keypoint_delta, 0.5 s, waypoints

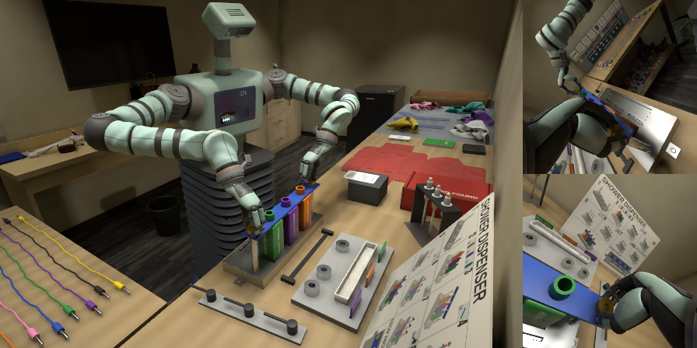R -44 390 592, 0 100 0, 59 0 -81, 20, tips 12 23 104, 20 57 106, 4 55 105. L 129 390 837, 0 100 -1, 75 1 66, 18, tips 20 -24 104, 20 -55 105, 5 -54 105. Base. Camera 544, -2 40 92, 100 6 0

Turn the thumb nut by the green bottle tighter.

R500500500508499488490499511t503530487i498482494m501487495 L500500500489500489510500510t485471486i499511497m500513494
